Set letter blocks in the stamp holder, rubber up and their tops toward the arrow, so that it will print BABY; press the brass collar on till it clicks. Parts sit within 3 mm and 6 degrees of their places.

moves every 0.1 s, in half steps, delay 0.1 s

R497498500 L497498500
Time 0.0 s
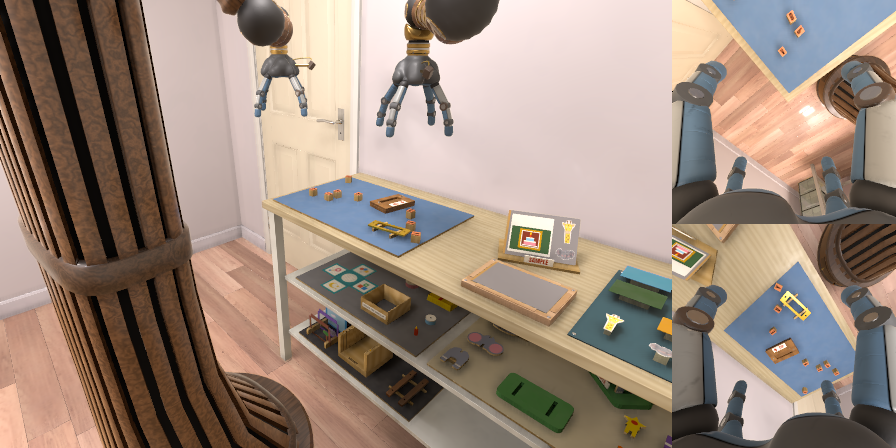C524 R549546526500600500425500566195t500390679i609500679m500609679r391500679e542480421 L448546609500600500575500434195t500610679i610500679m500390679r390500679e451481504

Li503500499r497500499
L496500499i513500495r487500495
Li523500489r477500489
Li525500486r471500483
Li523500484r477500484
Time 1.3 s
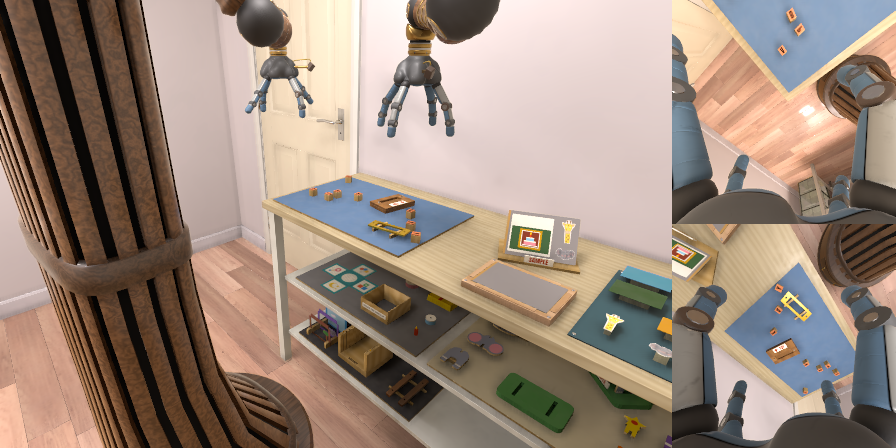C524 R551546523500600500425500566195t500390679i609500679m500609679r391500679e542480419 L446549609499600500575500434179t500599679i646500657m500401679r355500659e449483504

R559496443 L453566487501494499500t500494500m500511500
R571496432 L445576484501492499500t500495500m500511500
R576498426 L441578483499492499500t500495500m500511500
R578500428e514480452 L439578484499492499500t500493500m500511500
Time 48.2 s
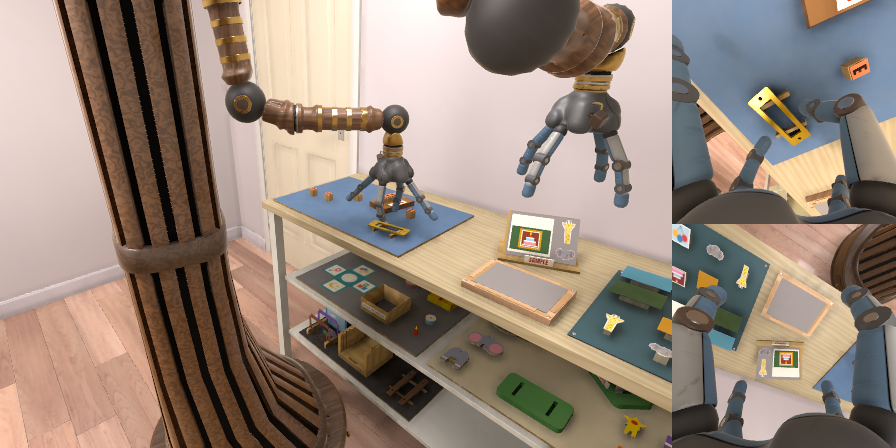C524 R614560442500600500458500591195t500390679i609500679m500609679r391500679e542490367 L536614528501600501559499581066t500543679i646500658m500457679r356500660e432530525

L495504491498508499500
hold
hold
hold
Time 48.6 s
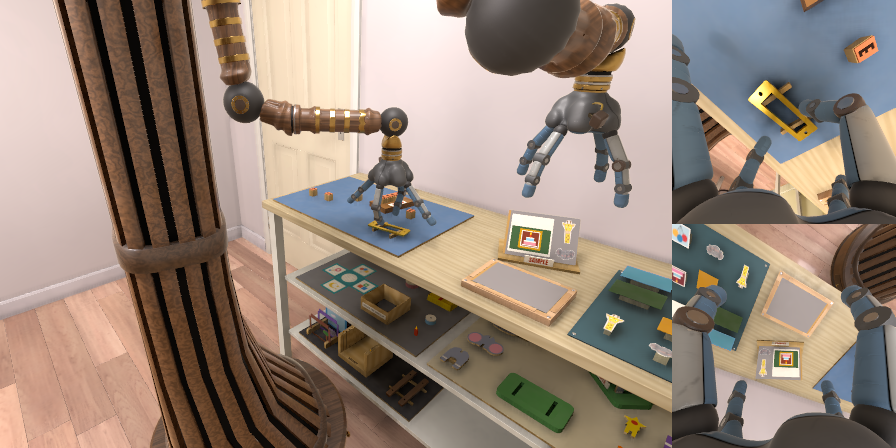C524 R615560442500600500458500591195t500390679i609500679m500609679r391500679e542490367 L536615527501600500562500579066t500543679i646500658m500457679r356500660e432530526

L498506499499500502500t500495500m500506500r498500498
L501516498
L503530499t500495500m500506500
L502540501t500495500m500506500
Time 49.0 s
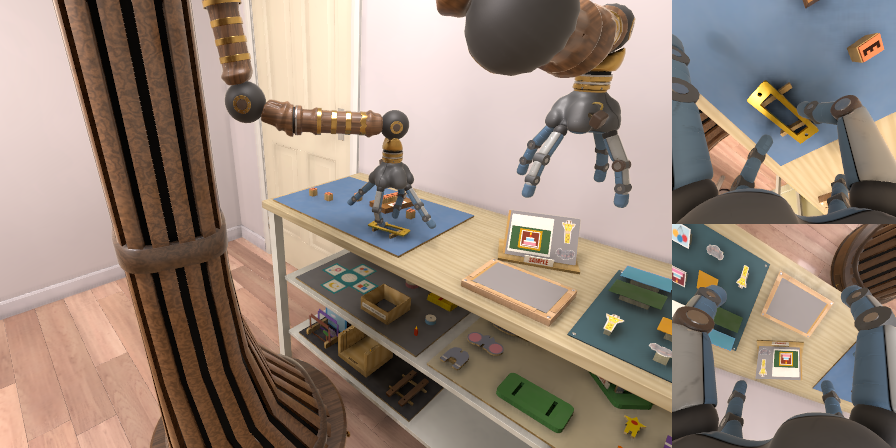C524 R614560442500600500458500591195t500390679i609500679m500609679r391500679e542490367 L536617526500600500562501579057t500538679i646500658m500462679r357500660e433530525

L500534500t500495500m500506500
L497522501t500495500m500506500
L497510501t500495500m500506500
Lt500495500m500506500
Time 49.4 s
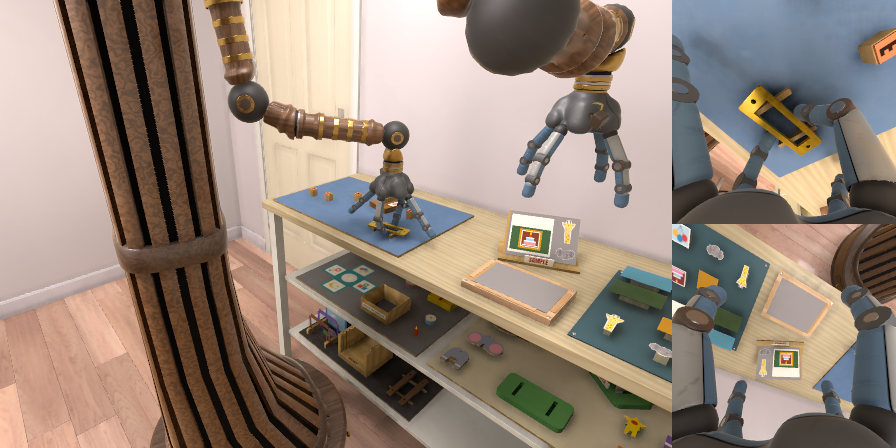C524 R615560442500600500458500591195t500390679i609500679m500609679r391500679e542490367 L537624526500600500562501579044t500532679i646500658m500468679r357500661e435530524

Lt500499499m500502499
Lt500492496i498500501m500513494r499500499
L497494503500498500500t500485492i495500504m500523487r502500502
L498486510500492500500t500480489i492500506m500530483r506500505
L502466529500478500500i492500506m500528484r508500506
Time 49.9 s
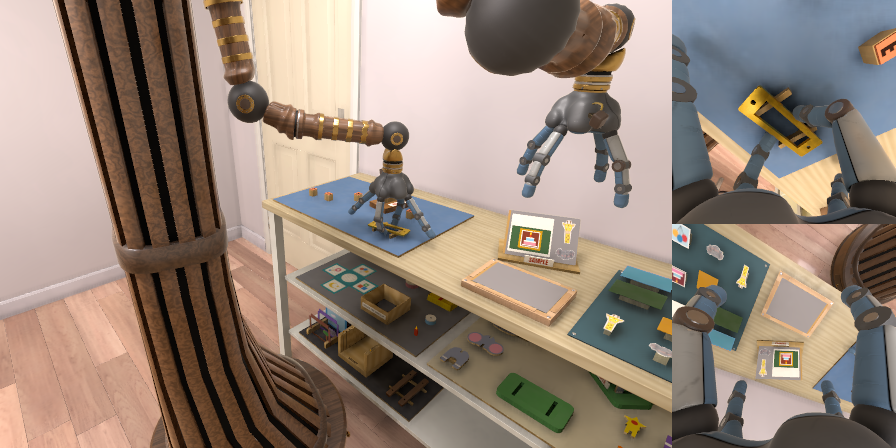C524 R615561442500600500458500591195t500390679i609500679m500609679r391500679e542490367 L537624527500600500561500579041t500531679i643500660m500471679r359500662e435530524

L506446550500466500500t500480490i492500506r509500506
L510440573500456500500i492500506r507500505
L512448589500448500500i492500505m500528484r508500505
L513468593500446500500i492500505r508500505e539494489
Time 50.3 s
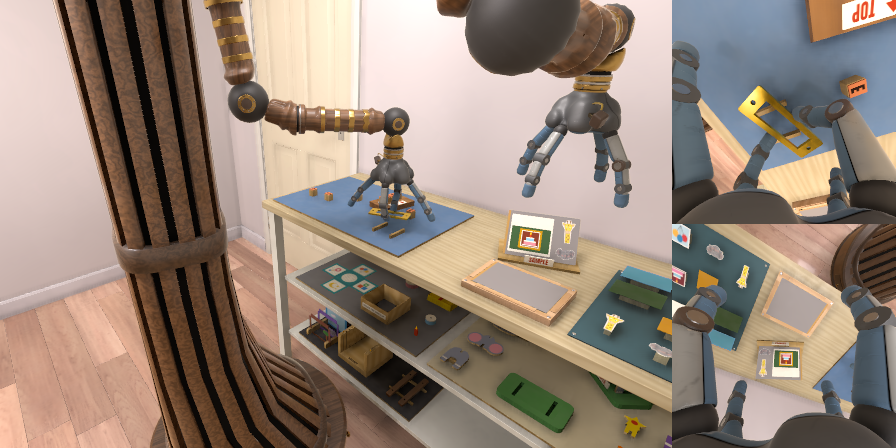C524 R614560442500600500458500591195t500390679i609500679m500609679r391500679e542490367 L538614537500600500541500591040t500530678i634500667m500471678r368500669e435530525

L513488593499446502500i492500505e547492489
L512498591501448503500i492500505r505500503e554490493
L513500598502448501500i491500505r504500502e557488497
L514504596503448499500e563484499
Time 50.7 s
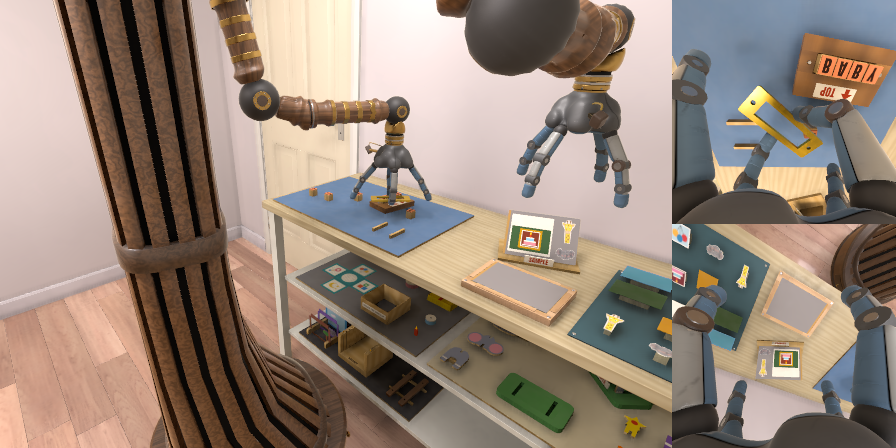C524 R615561442500600500458500591195t500390679i609500679m500609679r391500679e542490367 L542611560499600499495501600040t500530678i624500673m500471678r376500674e447527524

L511512592503448499500i494500503r503500501
L511516582503450499500i496500502r503500501
L510518568502454501500
L506514545502468501500r504500502
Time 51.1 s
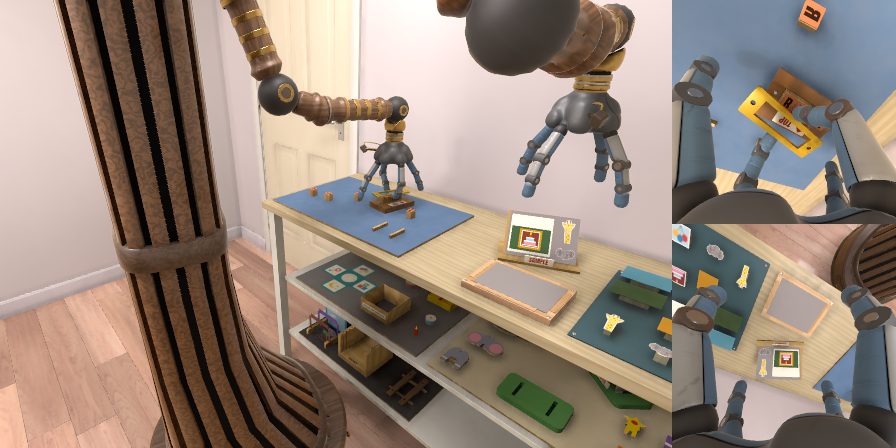C524 R615560442500600500458500591195t500390679i609500679m500609679r391500679e542490367 L545614579500600499457501590040t500530678i617500677m500471678r381500675e460523526

L502506522503482499500
L499500508
L495498502503498499500
hold
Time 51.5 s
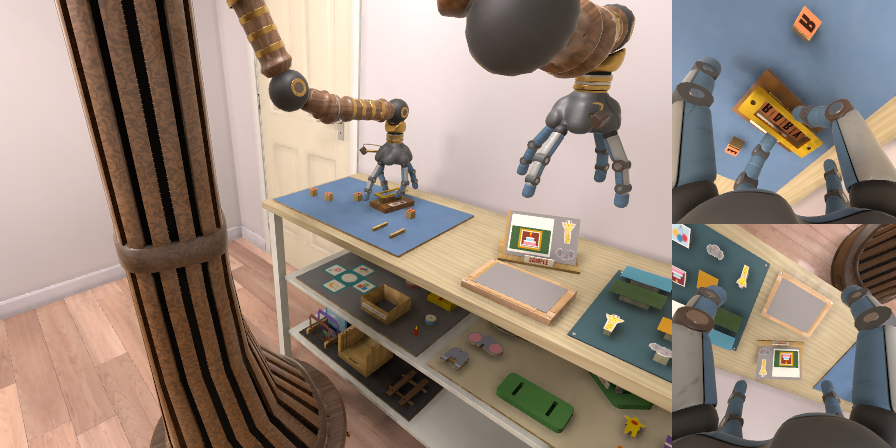C524 R615560442500600500458500591195t500390679i609500679m500609679r391500679e542490367 L546615584500600499446501584040t500530678i616500677m499471678r384500677e462523526

L498500499
hold
L498498499500502500500
L497498501
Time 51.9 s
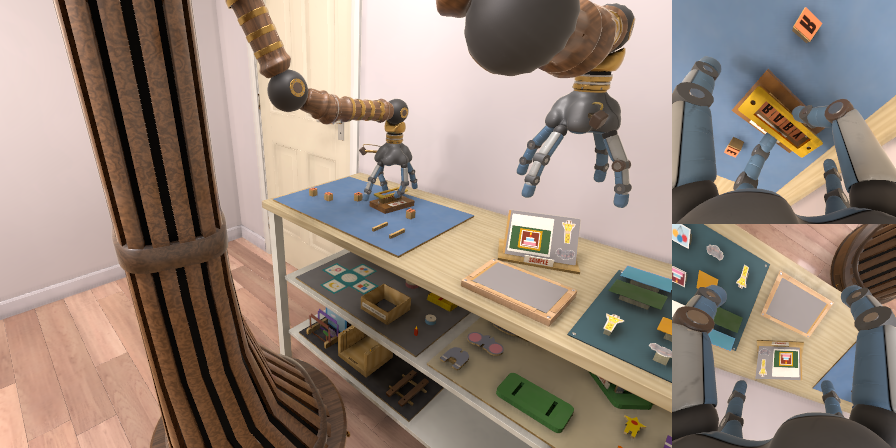C524 R615560442500600500458500591195t500390679i609500679m500609679r391500679e542490367 L546616584500600500446500584040t500530678i616500677m499471678r384500677e462523526

L497500501500502500500
L498502499
L498506499
L497508501
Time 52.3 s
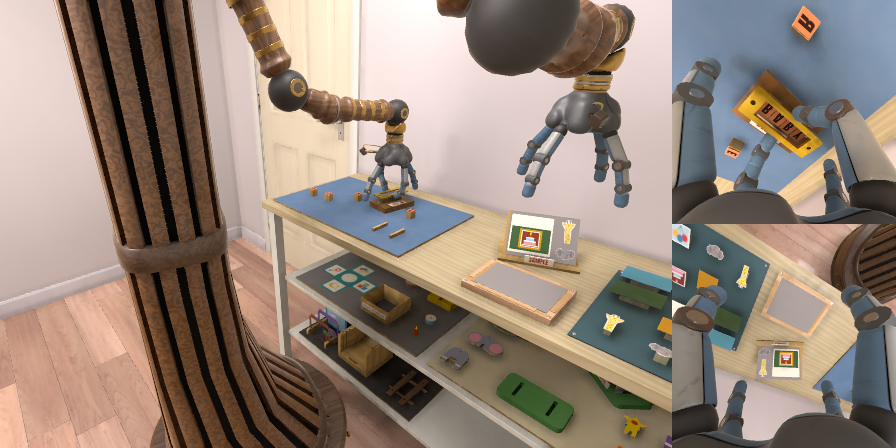C524 R615560442500600500458500591195t500390679i609500679m500609679r391500679e542490367 L546616584500600500447500585040t500530678i616500677m499471678r384500677e462523526

L497510501
L497510501
L496508500
L496508500
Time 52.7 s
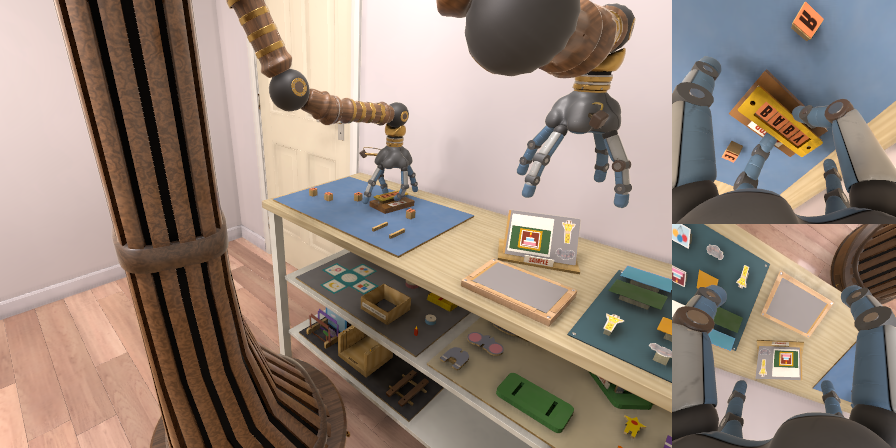C524 R615560442500600500458500591195t500390679i609500679m500609679r391500679e542490367 L546619584499600500447500585040t500530678i616500677m499471678r384500677e463522527

hold
L498502499
hold
Lm502528485r501500500
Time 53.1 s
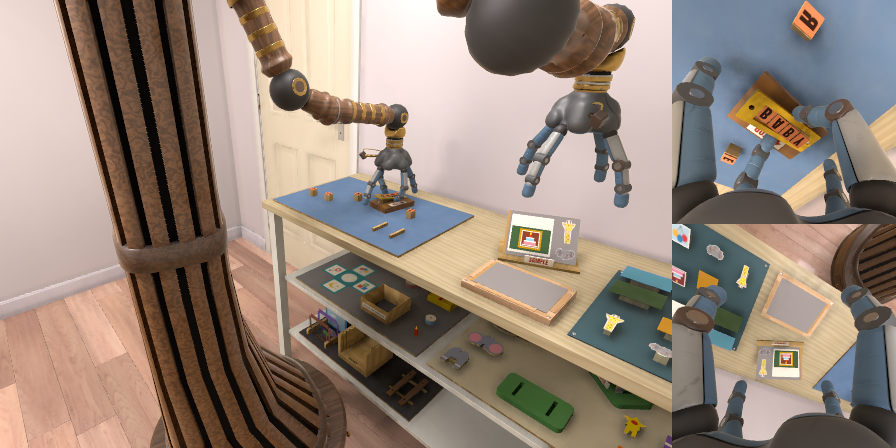C524 R614560442500600500458500591195t500390679i609500679m500609679r391500679e542490367 L546620584499600500447500585040t500530678i616500677m499471678r384500677e463522527

hold
hold
Lt500490495m501515493
Lt500499500m499500500r499500500
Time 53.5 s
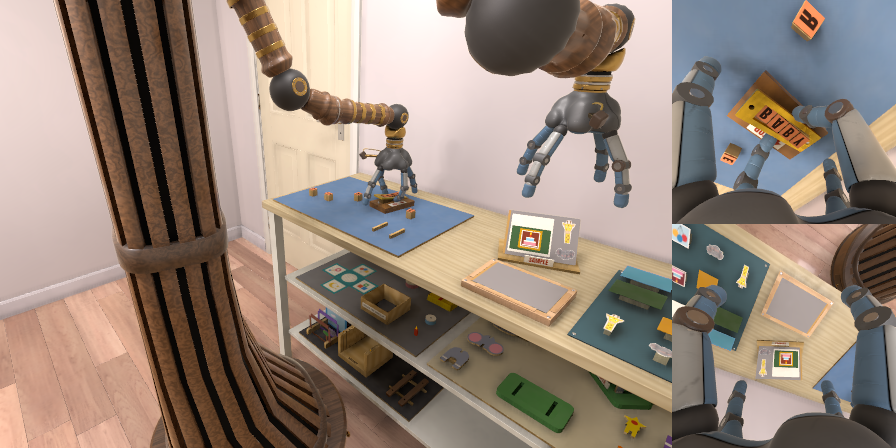C524 R614560442500600500458500591195t500390679i609500679m500609679r391500679e542490367 L546620584499600500447500585040t500530678i616500677m500471678r385500677e463522527

Lt500501500m500499500
Lt500501500m500499500
Lt500502500m500499500
L497498501t500503500m500498500
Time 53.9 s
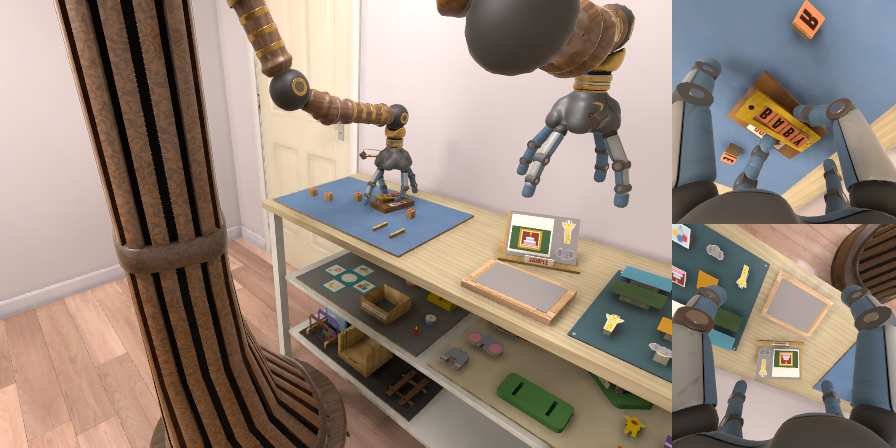C524 R614560442500600500458500591195t500390679i609500679m500609679r391500679e542490367 L546620584500600500447500585044t500533678i616500677m499469679r384500677e463522527

L497494501t500504500m500496500
L498492499
L498492499t500501500i515500492m500496500r486500492
L497492501i522500487r483500490
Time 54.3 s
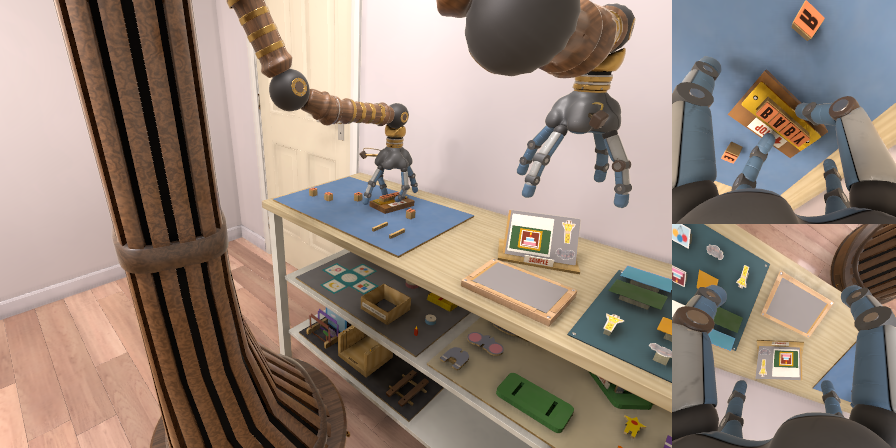C524 R615560442500600500458500591195t500390679i609500679m500609679r391500679e542490367 L546619584500600500447500585052t500536679i618500676m499465679r382500676e463522527

Li522500486r483500490
Lt500501500i515500489r484500489
Li510500492r487500490
Li507500494r489500492
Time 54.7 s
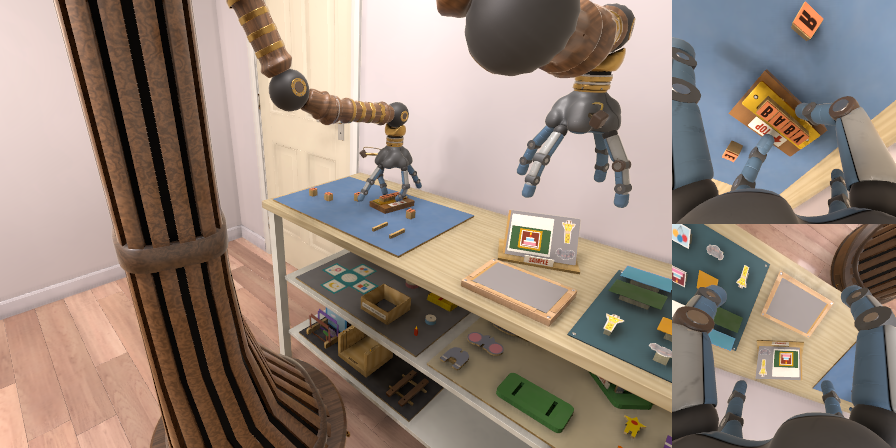C524 R615560442500600500458500591195t500390679i609500679m500609679r391500679e542490367 L546618584500600500447500585053t500536679i640500663m499464679r363500665e462522527

Lt500498500i505500496m501503500r493500494
Lt500496500m501505500
L496496499
Lt500496500m500505500
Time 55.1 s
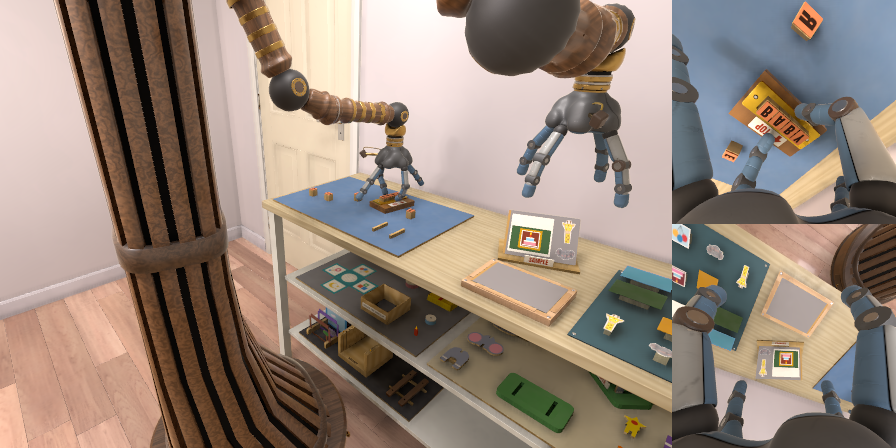C524 R615560442500600500458500591195t500390679i609500679m500609679r391500679e542490367 L546618584500600500447500585047t500534679i646500657m500467679r354500658e462522527

L497498501t500496500m500505500
Lt500496500m500505500
Lt500496500m500505500
Lt500496500m500505500
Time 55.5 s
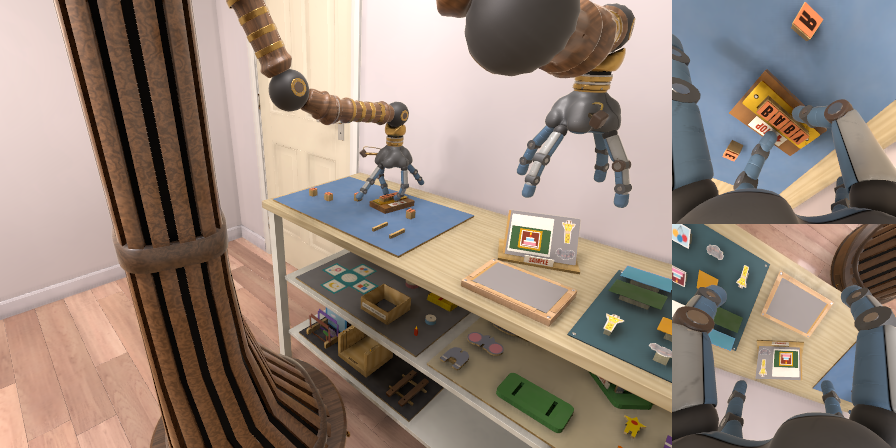C524 R615560442500600500458500591195t500390679i609500679m500609679r391500679e542490367 L546618584500600500447500585037t500529678i646500657m500472679r354500657e462522527

L496502500t500496500m500505500
L496504500t500496500m500505500
L497506501t500496500m500505500
L498510499t500496501m500505500
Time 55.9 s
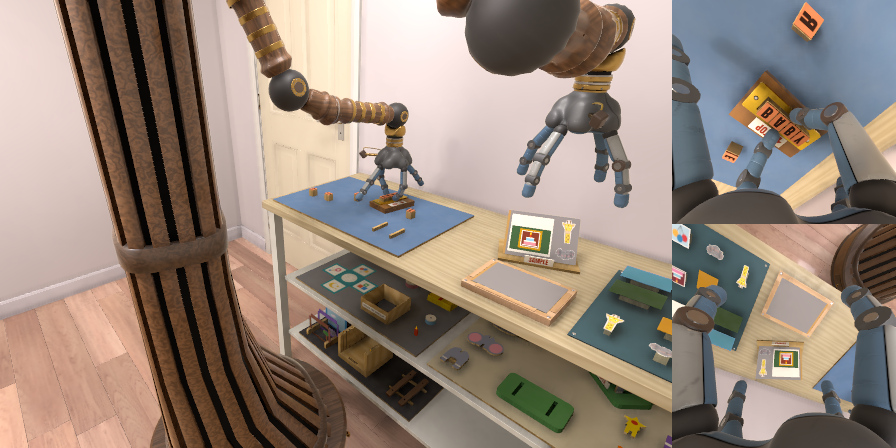C524 R615560442500600500458500591195t500390679i609500679m500609679r391500679e542490367 L546619584500600500447500585028t500525679i646500657m500477679r354500657e462522527

L497516501500498500500t500500499m500502499
L496522500t500497498i498500501m499506497r503500502
L496526500t500495497i494500505m499508496r507500506
Li492500507r508500506
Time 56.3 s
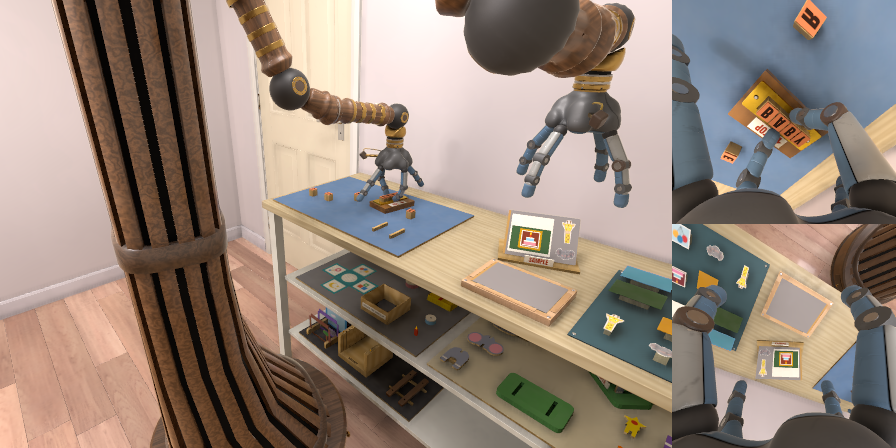C524 R614560442500600500458500591195t500390679i609500679m500609679r391500679e542490367 L546619584500600500446500584027t500525678i644500660m501478678r357500659e464522527

L495526502i492500506m499508497r508500506
L495524502i492500506r508500506
L495522502i492500506r507500505
L495514502i492500505r507500505
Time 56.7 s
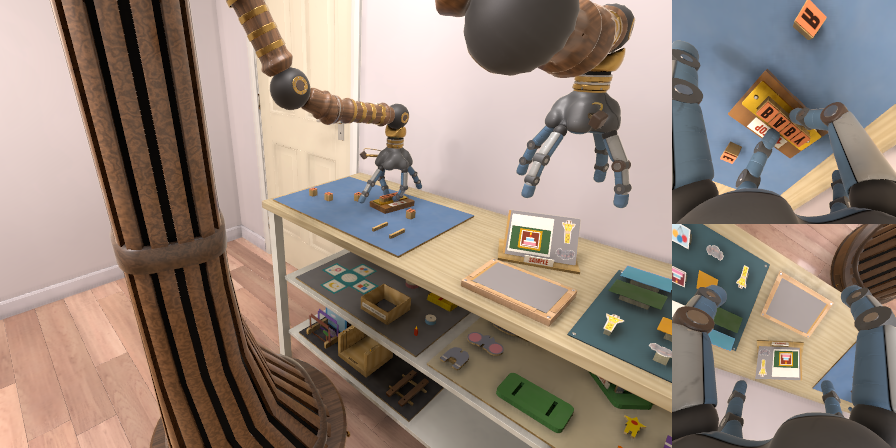C524 R614560442500600500458500591195t500390679i609500679m500609679r391500679e542490367 L546619584499600500446500584027t500525678i635500666m501478678r365500666e464522527

L495506502i492500505r508500505
L496500500i495500503r507500504e504498495
L496496500i494500503r507500504
Li495500503r506500504
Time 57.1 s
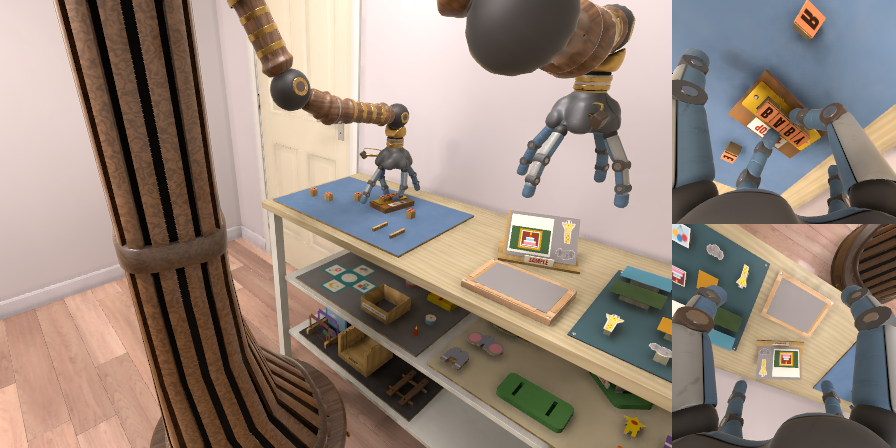C524 R615561442500600500458500591195t500390679i609500679m500609679r391500679e542490367 L546619584499600500446500584027t500525679i627500671m501478679r374500671e463522527

hold
Li497500502
hold
hold
L497496501t500498498i505500497m499504497r495500497
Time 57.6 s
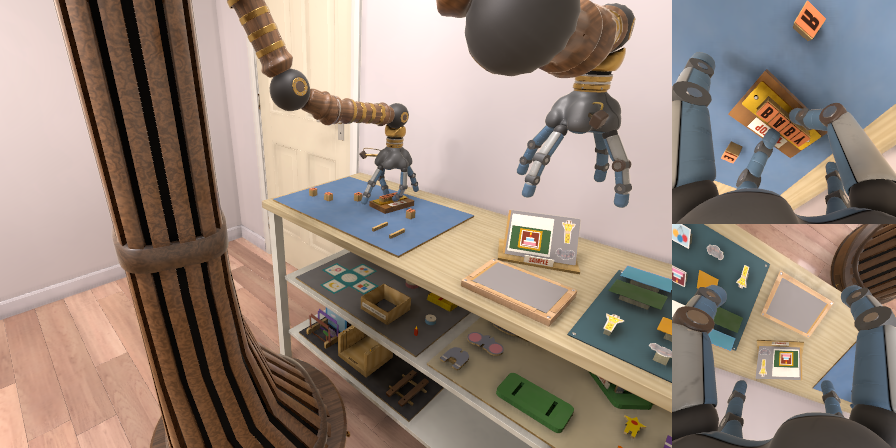C524 R615560442500600500458500591195t500390679i609500679m500609679r391500679e542490367 L546619584499600500446500584027t500525679i622500675m501478679r379500675e463522526

Lt500505499i514500491m499495499r484500490
Lt500509500i516500489m499488500r480500486
Lt500510501i516500489m500487501r484500489
Lt500506501i513500490r488500490
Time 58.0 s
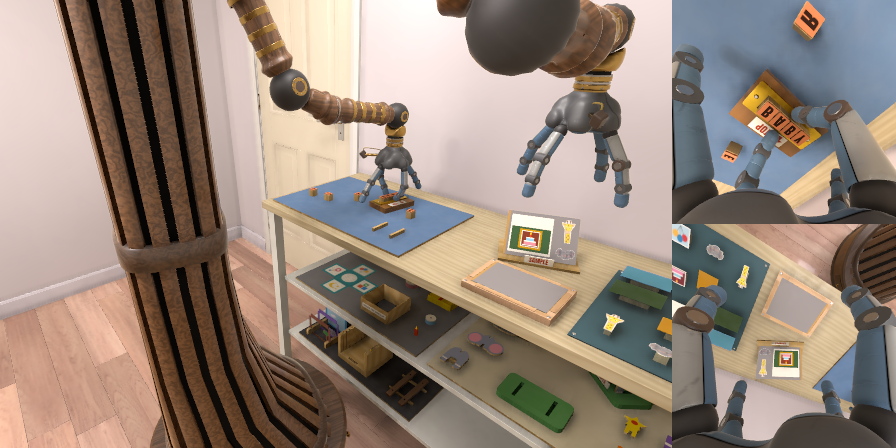C524 R614560442500600500458500591195t500390679i609500679m500609679r391500679e542490367 L546619584499600500446500584043t500532679i637500665m500470679r361500663e463522526

L497498501i509500493
L494490498
L490478494
L479458483i501500499r499500500
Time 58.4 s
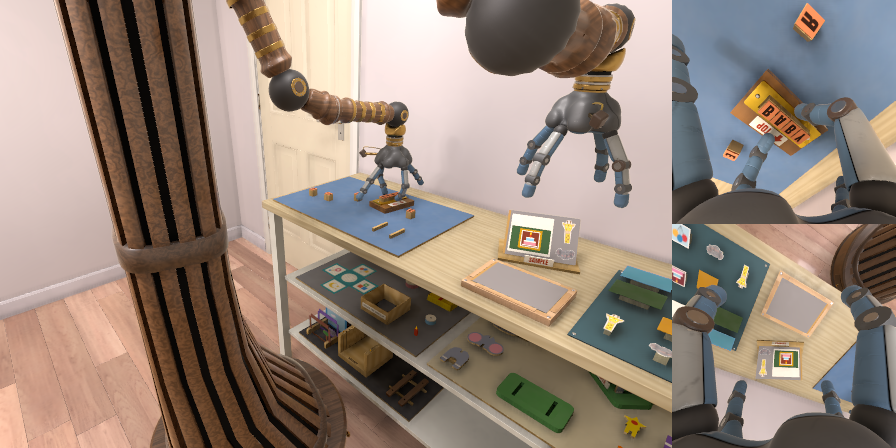C524 R615560442500600500458500591195t500390679i609500679m500609679r391500679e542490367 L546617584500600500446500584050t500535679i645500658m500465679r355500657e462522526

L469436475
L462426470
L462428470498500499500
L471448480
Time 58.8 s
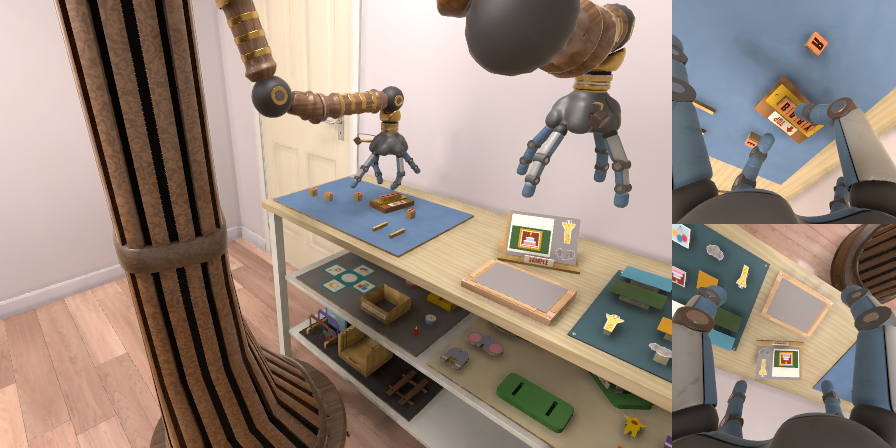C524 R614560442500600500458500591195t500390679i609500679m500609679r391500679e542490367 L539601577501600501446500584050t500535679i646500657m500465679r354500657e447527525

L483470489
L493486495
hold
hold
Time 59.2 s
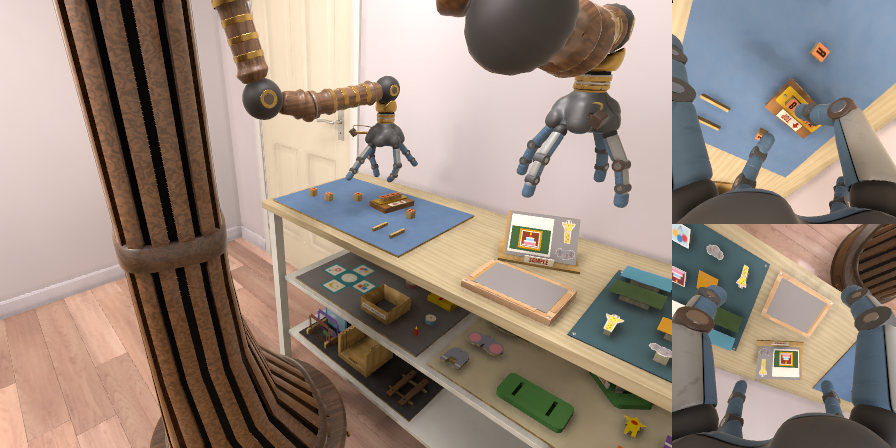C524 R615561442500600500458500591195t500390679i609500679m500609679r391500679e542490367 L537597576500600500446500584050t500535679i646500657m500465679r354500657e445528525

hold
hold
hold
hold
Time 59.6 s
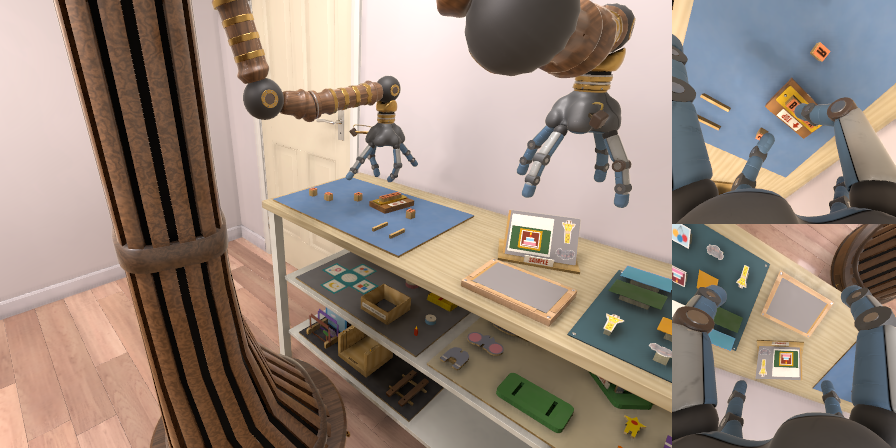C524 R614560442500600500458500591195t500390679i609500679m500609679r391500679e542490367 L537597576500600500446500584050t500535679i646500657m500465679r354500657e445528525

hold
hold
hold
hold
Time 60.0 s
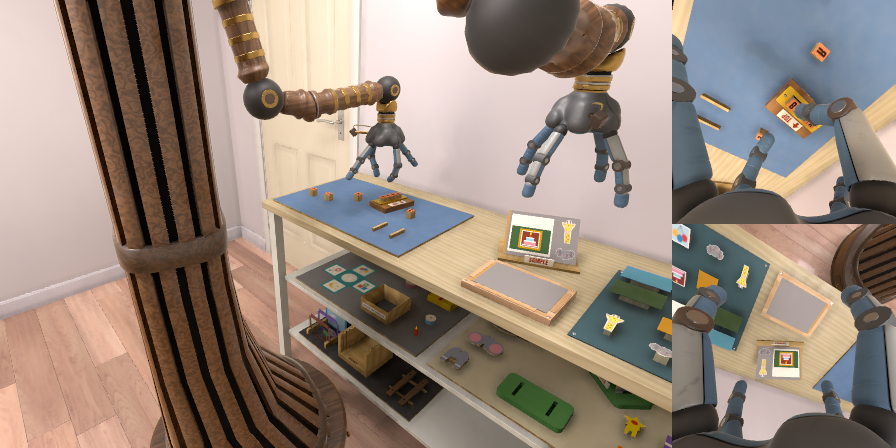C524 R615561442500600500458500591195t500390679i609500679m500609679r391500679e542490367 L537597576500600499446500584050t500535679i646500657m500465679r354500657e445528525

hold
hold
hold
hold
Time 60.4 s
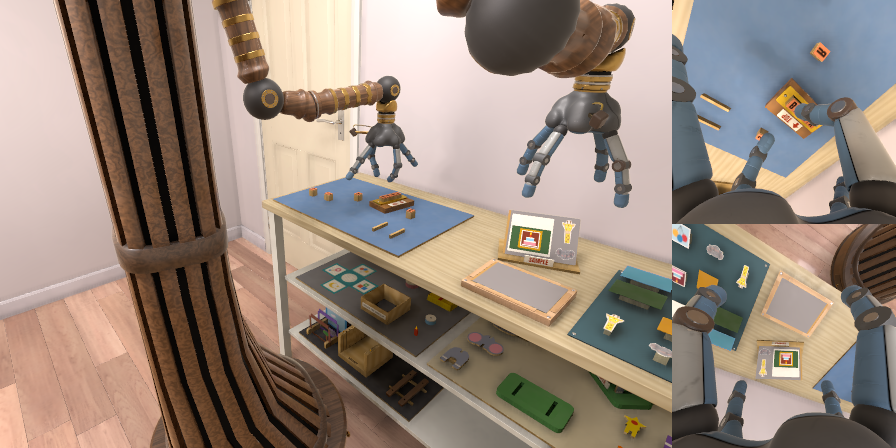C524 R614560442500600500458500591195t500390679i609500679m500609679r391500679e542490367 L537597576500600499446500584050t500535679i646500657m500465679r354500657e445528525

done
